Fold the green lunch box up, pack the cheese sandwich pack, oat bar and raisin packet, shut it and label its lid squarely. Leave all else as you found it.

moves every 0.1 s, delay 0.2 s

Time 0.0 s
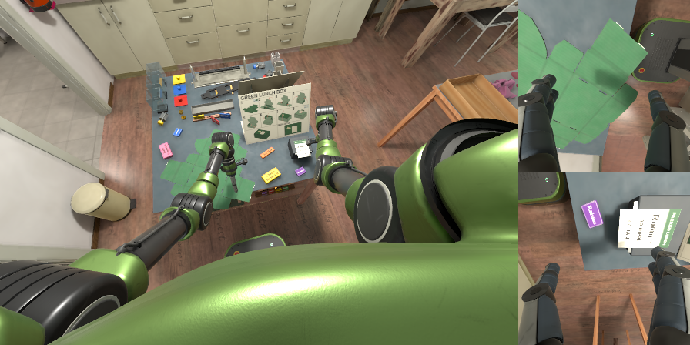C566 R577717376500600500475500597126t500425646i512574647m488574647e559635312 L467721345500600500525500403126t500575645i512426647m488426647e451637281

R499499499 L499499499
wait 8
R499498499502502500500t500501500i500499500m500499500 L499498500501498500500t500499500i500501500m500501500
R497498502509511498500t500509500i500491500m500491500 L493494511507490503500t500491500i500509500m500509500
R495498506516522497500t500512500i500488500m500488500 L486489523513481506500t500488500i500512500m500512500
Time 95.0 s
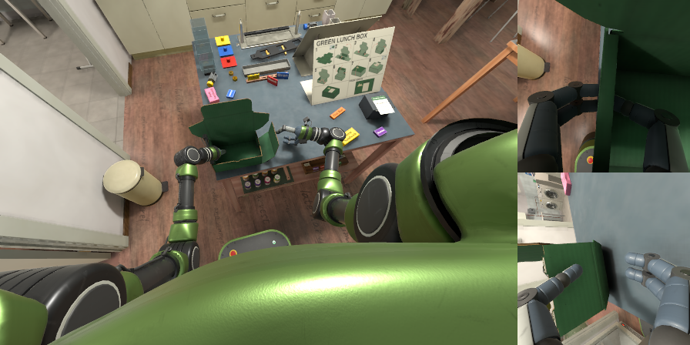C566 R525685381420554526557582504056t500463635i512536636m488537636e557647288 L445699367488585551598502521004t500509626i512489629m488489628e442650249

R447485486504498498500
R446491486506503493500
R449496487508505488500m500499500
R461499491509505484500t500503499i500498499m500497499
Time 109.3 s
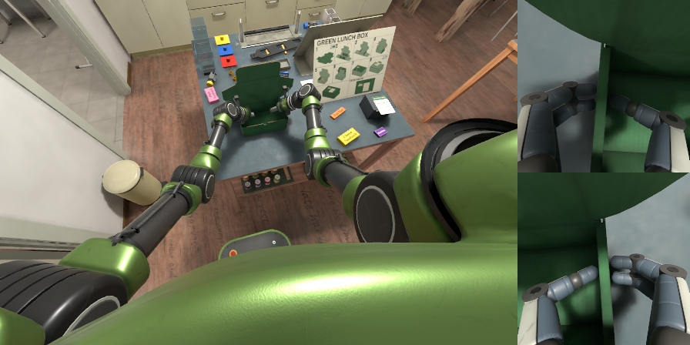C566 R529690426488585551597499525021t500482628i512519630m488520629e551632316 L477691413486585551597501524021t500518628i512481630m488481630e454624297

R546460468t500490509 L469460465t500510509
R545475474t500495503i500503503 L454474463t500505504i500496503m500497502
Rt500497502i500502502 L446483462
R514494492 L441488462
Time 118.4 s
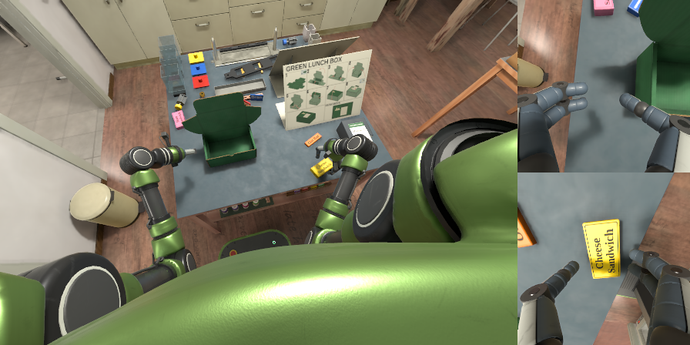C566 R574687347500600500557500418071t500455646i512544647m488543647e548651256 L418671350486585551597501525040t500529630i512472631m488472631e440650241

hold
R502510501
R504521502
R504528502
R503528501
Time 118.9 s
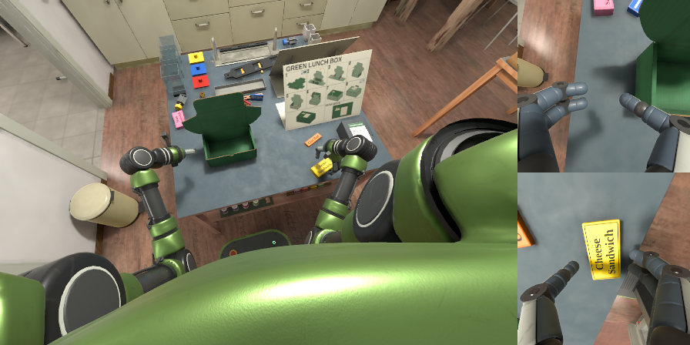C566 R574689347500600500557500418071t500455646i512544647m488543647e548651256 L418671350486585551597501525040t500529630i512472631m488472631e440650241

R501520500
hold
hold
hold
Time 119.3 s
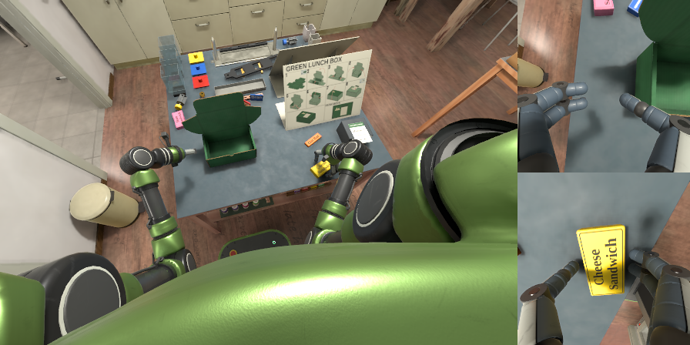C566 R575697347500600500557500418071t500455646i512544647m488543647e548651256 L418671350486585551597501525040t500529630i512472631m488472631e440650241

R500500499
Rt500508500i500492500m500492500
Rt500512500i500488500m500489500
Rt500501500i500498500m500499500
Rt500501500i500498500m500498500
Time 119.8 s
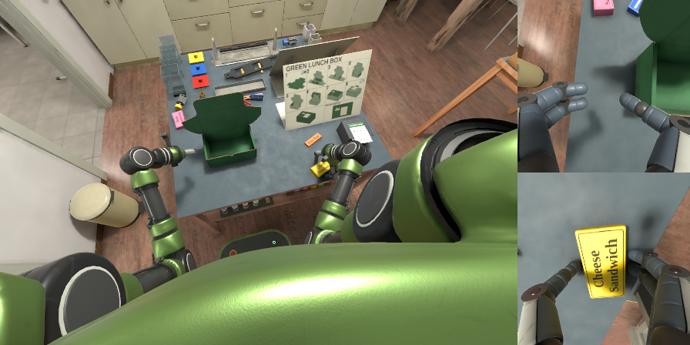C566 R575698347500600500557500418064t500459646i512540647m488540647e548651256 L418671350486585551597501525040t500529630i512472631m488472631e440650241

Rt500502500i500498500m500497500
hold
hold
Ri500498500
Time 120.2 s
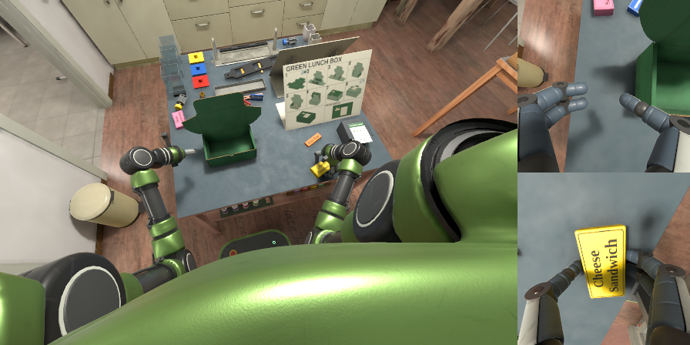C566 R575697347500600500557500418056t500463646i512536647m488536647e548651256 L418671350486585551597501525040t500529630i512472631m488472631e440650241

Rt500502500i500498500m500498500
Rm500497500
Ri500498500
Rt500502499
Ri500498499m500498499
Ri500498500
Rm500498500
R500498499
R500493499t500501500
R500485499
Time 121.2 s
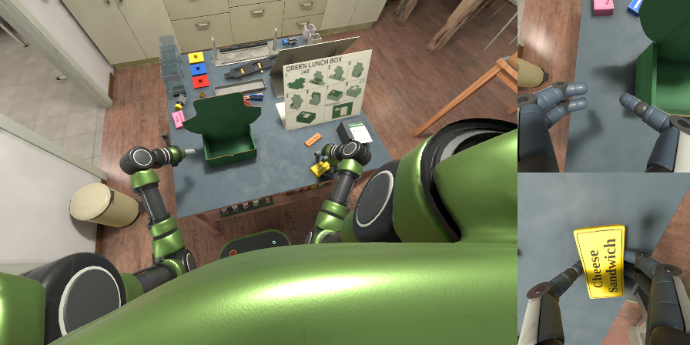C566 R575698347500600500557500418048t500467645i512532647m488532646e548651256 L418671350486585551597501525040t500529630i512472631m488472631e440650241

R500474499i500498500m500498500
R500468499
R500472499
hold
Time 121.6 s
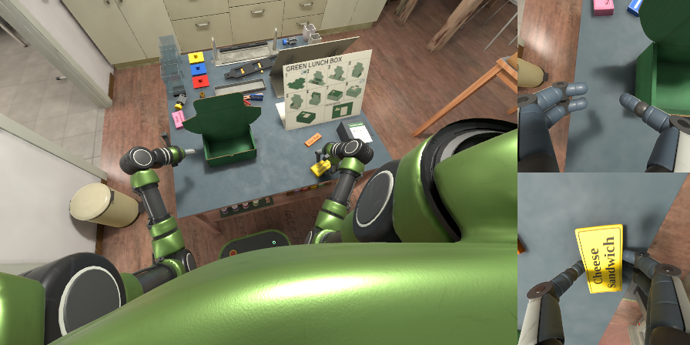C566 R575693347500600500557500418047t500467645i512532647m488531647e548651256 L418671350486585551597501525040t500529630i512472631m488472631e440650241

hold
hold
hold
hold
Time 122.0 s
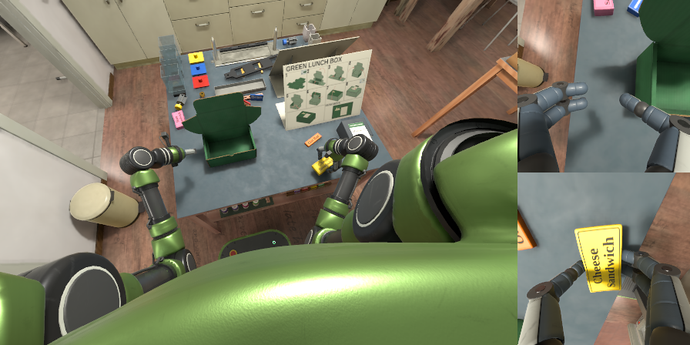C566 R575687347500600500557500418047t500467645i512531647m488531647e548651257 L418671350486585551597501525040t500529630i512472631m488472631e440650241

R500496500t500502500
R497493500500499500500i500498500m500498500
R483486504501493500500t500503500
R466481507502486499500
R452476511503481499500
R446475512503478499500i500498499m500498499
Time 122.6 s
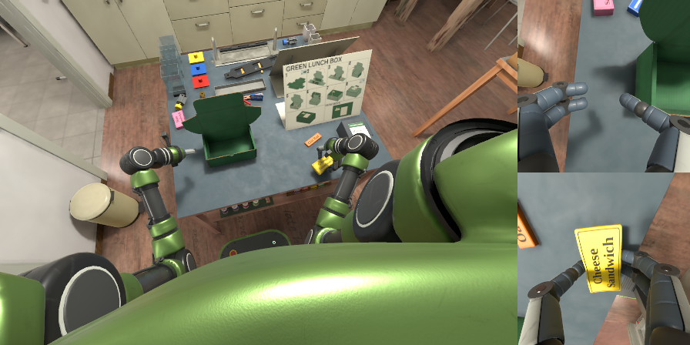C566 R574686347500600500558500419045t500468645i512530647m488530647e548651257 L418671350486585551597501525040t500529630i512472631m488472631e440650241

R443474512503478499500t500502499
R443474512503477499500t500502500
R443474512503477499500
R443475512503477499500
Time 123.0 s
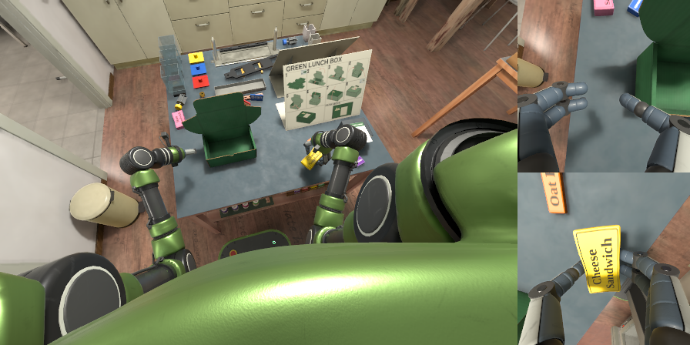C566 R559679351502600503574501433043t500469645i512529646m488529646e550651259 L418671350486585551597501525040t500529630i512472631m488472631e440650241

R442477513503477499500
R441479512503477499500
R441482513503477499500i500499500m500499500
R440485513504478499500
